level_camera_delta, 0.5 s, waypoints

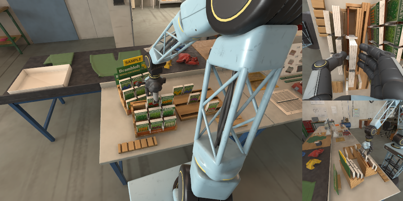R 14 611 596, -2 100 7, -20 -8 98, 34, tips 0 -29 176, 30 27 178, 0 28 178, -30 27 178. Base. Camera 858, 0 73 68, 100 0 0

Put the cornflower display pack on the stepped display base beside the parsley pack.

R501487500500500500506t500497500i500503500m500503500r500504500 B500500500
